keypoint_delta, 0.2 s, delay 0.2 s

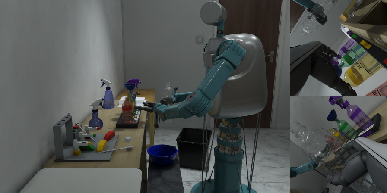R 156 402 1688, 21 -7 -97, -98 3 -21, 39, tips 15 16 123, 21 75 125, 4 66 128. L -31 369 1470, -92 -8 39, -40 0 -92, 72, tips 15 12 123, 16 -106 124, 6 -43 74. Base. Camera 1225, 0 21 98, 100 2 0

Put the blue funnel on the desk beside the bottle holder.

R500499500486502497514501503t502524496i500491499m501481493 L497490529511467510495468480t500490501i500511502m500500500
